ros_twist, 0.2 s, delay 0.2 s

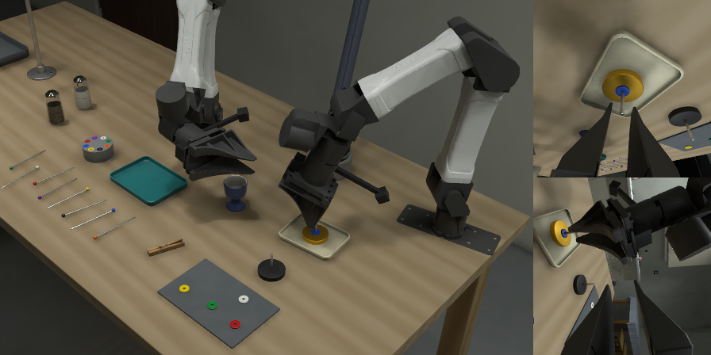R 251 -53 942, 25 96 -12, -2 13 99, 30. L 229 81 846, 13 -35 -93, 97 24 5, 24. Camera 1159 529 1687, -70 -42 -59, -52 85 1

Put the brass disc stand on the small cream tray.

right_twist: {linear: {x: 0.000, y: 0.000, z: 0.000}, angular: {x: 0.00, y: 0.00, z: 0.00}}
right_gripper: {position: 0.030}
left_twist: {linear: {x: -0.001, y: 0.001, z: 0.095}, angular: {x: 0.00, y: 0.00, z: 0.00}}
left_gripper: {position: 0.049}
